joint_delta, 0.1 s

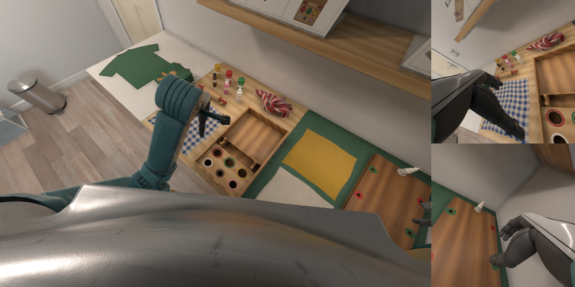R joints -29 15 58 118 15 -63 31, 175 -649 128, 8 -16 -98, 37 -91 18, 44, tips 15 17 125, 24 76 125, 7 77 126. L joints 23 -4 -33 130 -16 -115 24, 403 73 238, 0 0 -100, -100 0 0, 96, tips 15 12 123, 21 -106 124, 4 -106 125. Torso joints 354. Base. Camera 115 6 630, 45 4 -89, 10 -100 0

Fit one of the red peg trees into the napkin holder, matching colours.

R428437524569530494501501t500500500i500500500m500500500
